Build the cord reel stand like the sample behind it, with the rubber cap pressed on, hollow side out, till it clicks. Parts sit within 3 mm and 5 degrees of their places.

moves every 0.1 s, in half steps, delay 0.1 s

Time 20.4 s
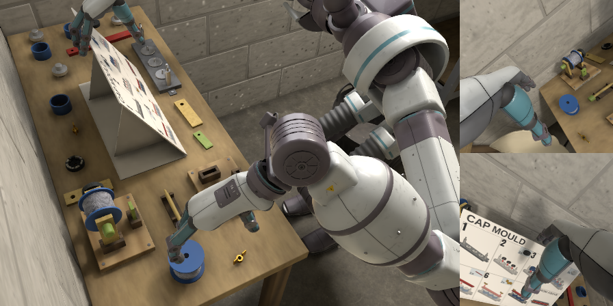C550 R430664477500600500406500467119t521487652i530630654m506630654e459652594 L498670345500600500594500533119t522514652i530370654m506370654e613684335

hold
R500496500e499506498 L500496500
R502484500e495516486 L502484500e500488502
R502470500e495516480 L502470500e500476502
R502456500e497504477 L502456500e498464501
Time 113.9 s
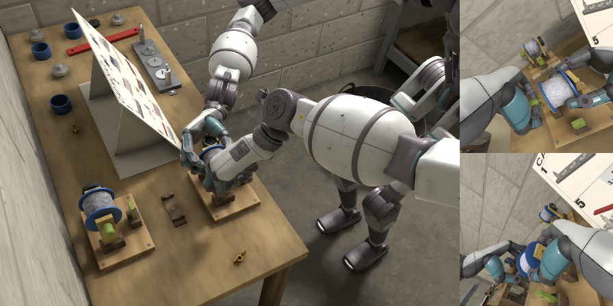C550 R496702416542502409409500458052t521522652i530596654m505593654e530697584 L505705396500600500588500547005t524461632i527426635m509444579e607612331

hold
hold
hold
L500500500
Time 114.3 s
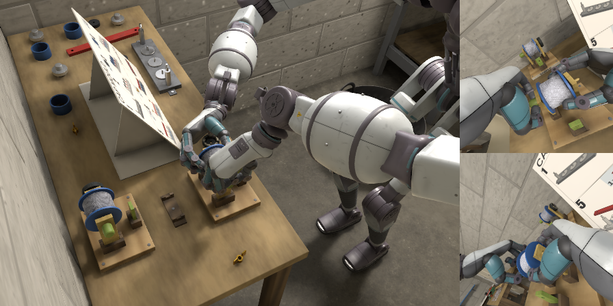C550 R496702416541502409409500459052t521522652i530596654m505593654e530697584 L504705397500600500588500547005t524461632i527427635m509444579e605612331

hold
R500502500
Rt503520497i499484497m501492498 Lt502489496i503512493
Rt501507499i500494499m500497499 Lt501496499i501505498
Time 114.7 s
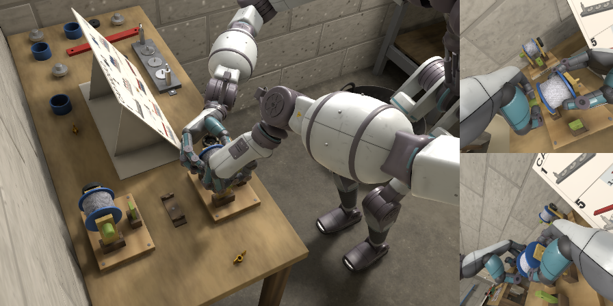C550 R496702416541502409409500459052t521522652i530596654m505593654e530697584 L504705397500600500588500547006t524461632i527427635m509444579e605612331

Rt500499500i500500501m500501500 Lt500501500i499500500
Ri500501500 Li499500500
Ri500501500m500501500 Li500499500
Rt500501500m500501500 Lt500501499
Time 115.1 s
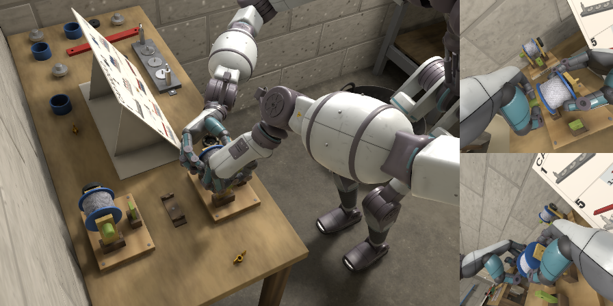C550 R496702416541502409409500459057t521519653i530598655m505595654e530697584 L504705397500600500588500547008t524463633i526425636m509444579e605612331

Rt500498500i500502500m500503500 Lt500503500i500498499
Rt500494500i500506500m500509500 Lt500507500i499492499m500501504
Rt501489500i500511500m501514500 Lt500510501i498488499m500502508
Rt501488500i500512500m501513500 Lt500505500i499492500m500502509
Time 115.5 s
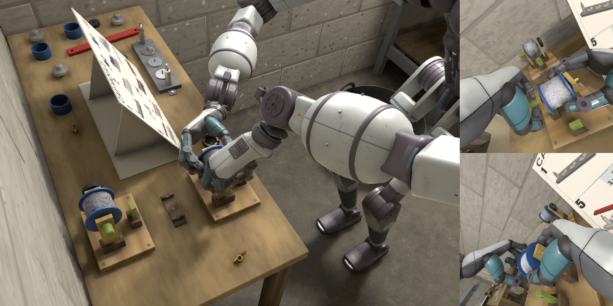C550 R496702416541502409409500459066t521515653i530602655m505601654e530697584 L504705397500600500588500547015t524468633i526420635m509445581e605612331

Ri500507500 Lt500500501m500500509
hold
Lm500500504
Rt500499501
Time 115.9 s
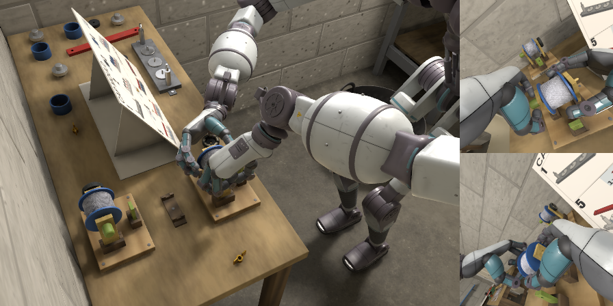C550 R496702416541502409409500459086t521505653i530611655m506611654e530697584 L504705397500600500588500547020t524470634i525414635m509446592e605612331

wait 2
R498500501
R496500507
R492498515
R487488530
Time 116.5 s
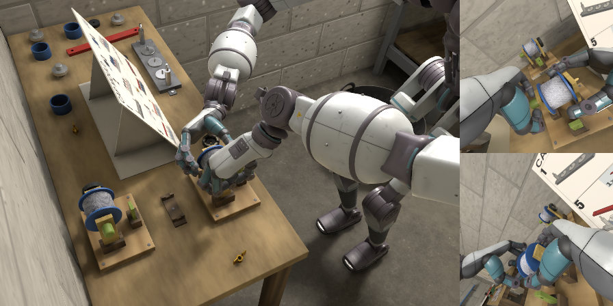C550 R495702416541502409409500459086t521504654i530611655m506611654e530696584 L504705397500600500588500547019t524470634i525414635m509446593e605612331

R481474545502500500500i500498500m500498501
R478462554507502504500t500504500i500495500m500495501
R481460559515504508500t500507500i500495500m500495500
R490476557530506511500t500510500i500495500m500495500
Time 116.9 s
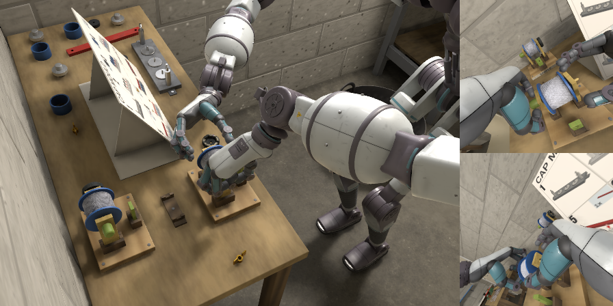C550 R491697426540505409408500460081t521506654i530608655m506608655e528688592 L504705397500600500588500547019t524470634i525414635m509446593e605612331

R498494551543508517500t500503500i500495500m500495500e504442550
R503504548551508521500t500503500i500495500m500495500e503446540 L501500494
R501508546552510521500t500499500i500499500m499500500e498448533 L505500489
R506514545555510520500t500508500i500496500m500498500 L511500480
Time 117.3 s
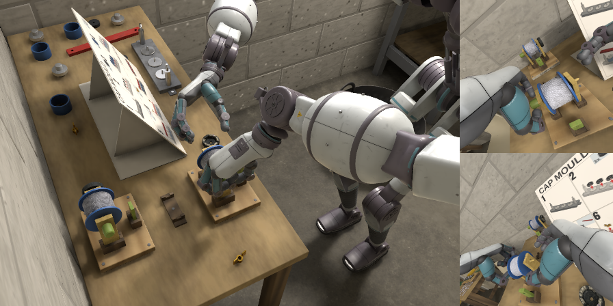C550 R490697437532537413406500465069t521512654i530602655m506602655e530677602 L505705396500600500588500547019t524470634i525414635m509446593e606611331

R506512543557510520500t500499500i500499500m500499500 L518500478
R506512543557510518500t500499500m500499500 L525500483
R505514540558510516500t500499500m500499500 L530500497
R503516540558510514500 L531500510
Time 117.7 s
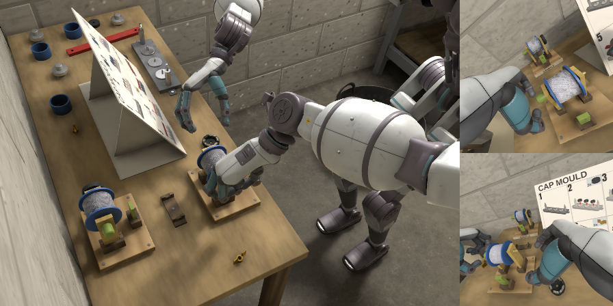C550 R491701446519571432404500473067t521513654i530601655m506602655e527669605 L509705393500600500588500547019t524470634i525414635m509446593e610612329

R503516538558510514500e461486459 L527500515
R503516538559510512500 L518500513
R504518536559510512500 L508500508
R504520534557508510500
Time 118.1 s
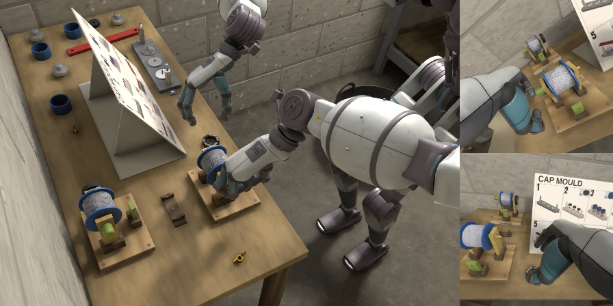C550 R491705456507593464402500481066t521515654i530601655m506601655e521666598 L513705395500600500588500547019t524470634i525414635m509446593e613612328

R505520532556508507500
R503516523544506505500
R503510513530504503500
hold
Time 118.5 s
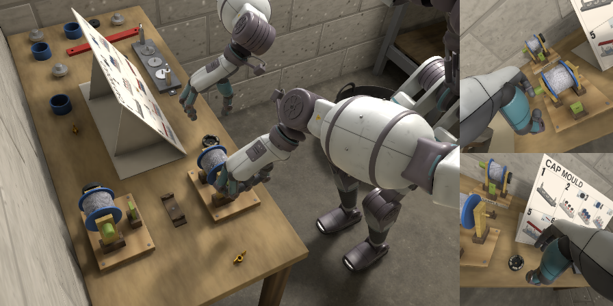C550 R491709464501600496401500487066t521515654i530601655m506601655e514668586 L513705395500600500588500547019t524470634i525414635m509446593e612612328

R502502500
R500502500502500500500
hold
hold
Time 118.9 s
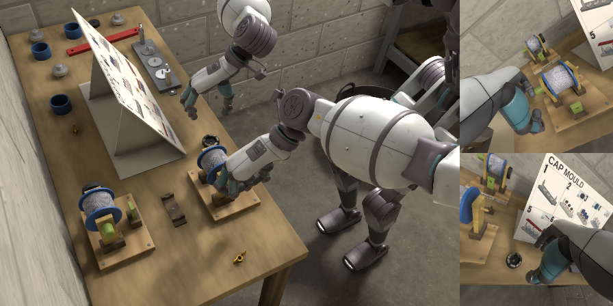C550 R491710465500600500401500487066t521515654i530601655m506601655e512668583 L514705395500600500588500547019t524470634i525414635m509446593e612612328

hold
hold
R502508492e496498493
R502518482
R505534464
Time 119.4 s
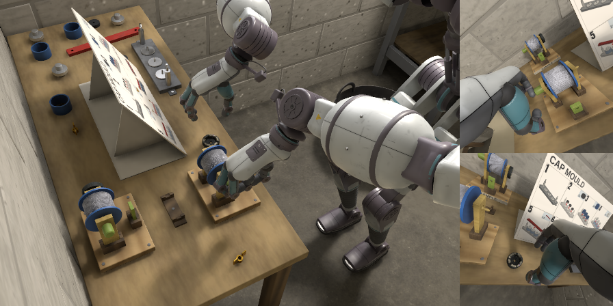C550 R492711464500600500401500487066t521515654i530601655m506601655e512668582 L514705396500600500588500547019t524470634i525414635m509446593e613612328

R505550454
R507556456
R504554468
R504546484
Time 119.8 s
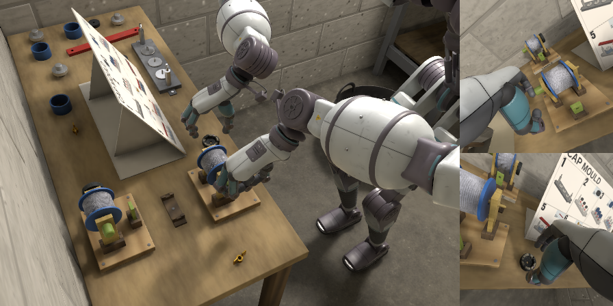C550 R492720455500600500401500487066t521515654i530601655m506601655e511674575 L513705395500600500588500547019t524470634i525414635m509446593e612612328

R503536497e504510499
R500522500
R500512500
R500506500
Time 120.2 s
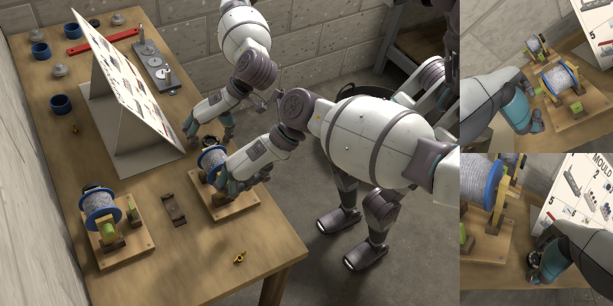C550 R493726454500600500401500487066t521515654i530601655m506601655e512678573 L514705396500600500588500547019t524470634i525414635m509446593e612612328

Rm500501500
hold
Rt500500499
Rt500501499i500498500m500498500
Rt500505500i500495500m500495500
Rt500508500i500491500m500491500
Rt500511500i500489500m500489500
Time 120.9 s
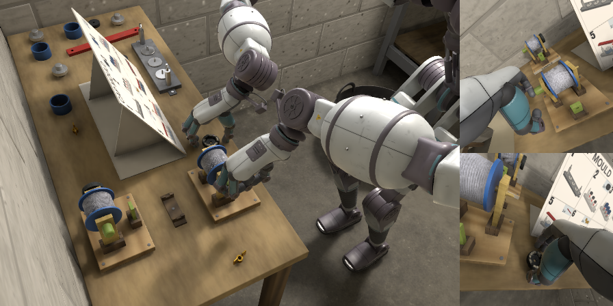C550 R492727454499600500401499487063t521516653i530600655m506599654e512678573 L514705395500600500588500547019t524470634i525414635m509446593e613612328

Rt500511500i500488500m500489500
Rt500510500i500494500m500495500
Rt500498500i500495500m500501500
Rt500502499i500498499m500499499
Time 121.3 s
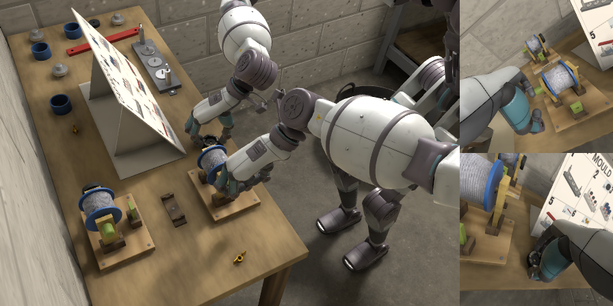C550 R493726454500600500401500487044t521524654i530590655m506589655e512678573 L514705395500600500588500547019t524470634i525414635m509446593e613612328

Rt501507499i500494499m500496499
Rt501514498i500492498m500494499
Rt501514498i500492499
Rt501515498i500491499m500495499
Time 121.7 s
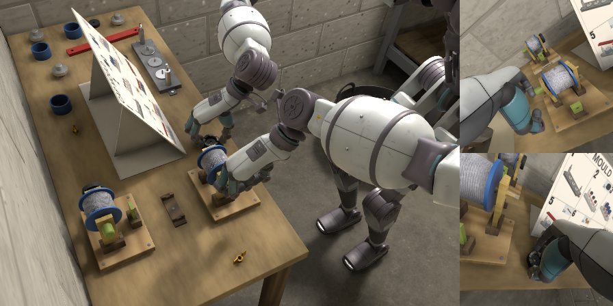C550 R493727454500600500401500487042t521524653i530588654m506587654e512678573 L514705395500600500588500547019t524470634i525414635m509446593e613612328

Rm500495499
Rm500494499
Ri500491498
hold
R500504500
R500498500
R500490500
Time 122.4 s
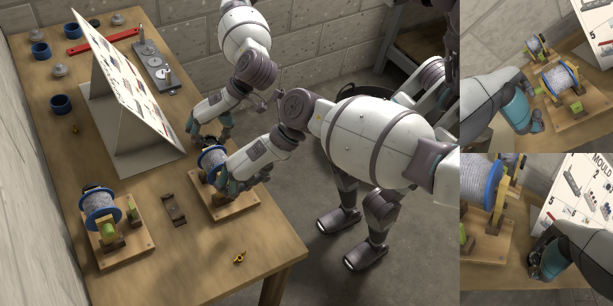C550 R493727454500600500401500487040t521525653i530587655m505586655e512678573 L514705395500600500588500547019t524470634i525414635m509446593e613612328

R500478500
R500464500499504496500
R499454498500508490500
R494456492501518478500
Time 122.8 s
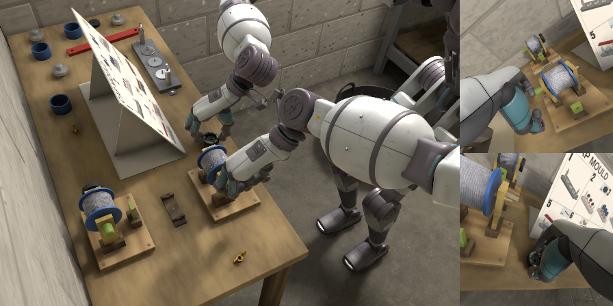C550 R493723454501600500401501488040t521525653i530587655m505586655e511677573 L513705395500600500588500547019t524470634i525414635m509446593e613612328

R491466487502526467500e481492460
R487476485500532459500e484498457
R485480484499534454500e480488462
R485484484495536453500e478470474
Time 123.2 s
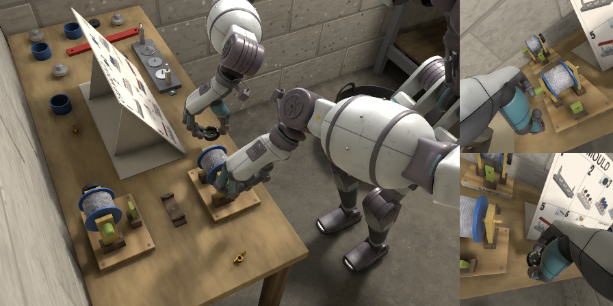C550 R492715452521598498402521504040t521525653i530587655m505586655e508675566 L513705395500600500588500547019t524470634i525414635m509446593e612612328

R485482484493536455500e477458486
R485482486488536456500e487474495
R485484486486536457500
R485486486483536459500
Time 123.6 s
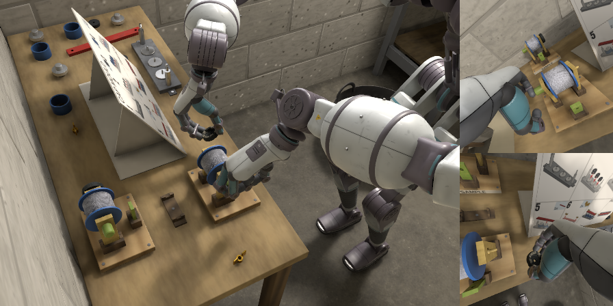C550 R491711448549585484418552525040t521525653i530587655m505586655e504670562 L514705395500600500588500547019t524470634i525414635m509446593e613613328

R487486486479534460500
R490488489477534459500
R490488489475536461500
R492490490472536462500
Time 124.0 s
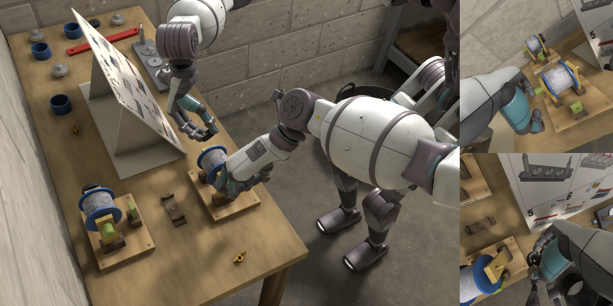C550 R489707444565564459445577534040t521525653i530587655m505586655e507674564 L513705395500600500588500547019t524470634i525414635m509446593e613613328

R493490488469536466500
R495490486469534468500
R495490486466534469500e545552534
R494492484464536471500
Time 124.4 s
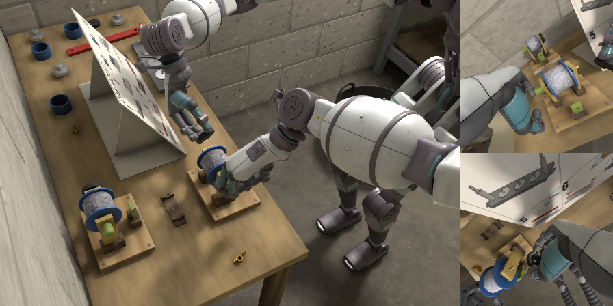C550 R487704441564540435471592528040t521525653i530587655m505586655e512681570 L513705395500600500588500547019t524470634i525414635m509446593e613613328

R492496482463534474500
R495500478468528480500
R500502473475520484500
R504504474486512490500
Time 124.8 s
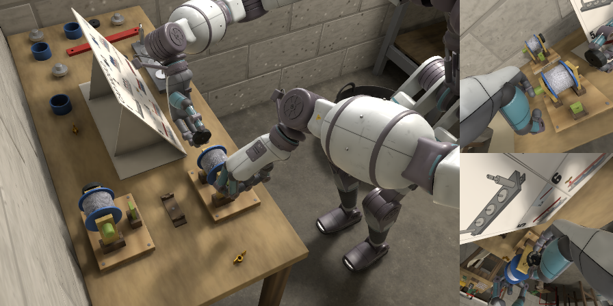C550 R485701436552510415494599508040t521525653i530587655m505586655e522692575 L514705395500600500588500547019t524470634i525414635m509446593e613612328

R507504481
R504502491
hold
hold
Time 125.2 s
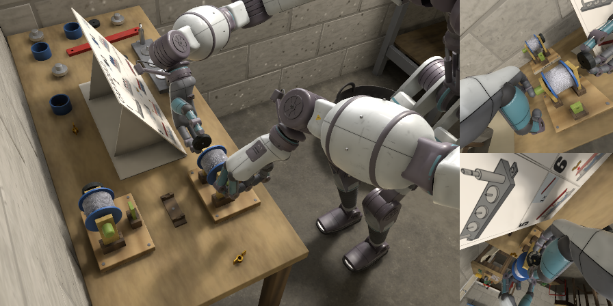C550 R486702431546500411500600500040t521525653i530587655m505586655e524696574 L513705395500600500588500547019t524470634i525414635m509446593e613612328

hold
R502502499
R503502495500498500500
R506502491
R507502487502496500500 L500502500
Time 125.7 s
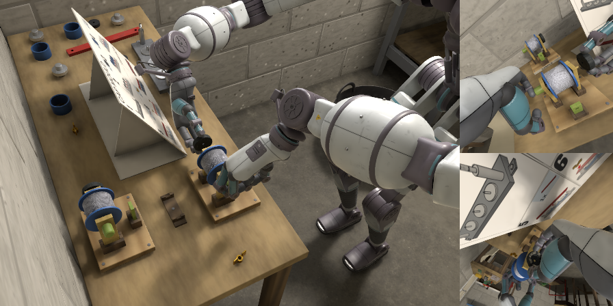C550 R486702431546500411500600500040t521525653i530587655m505586655e524696574 L513705395500600500588500547019t524470634i525414635m509446593e613612328

R507504487
R505502487
R507502489
R506498491
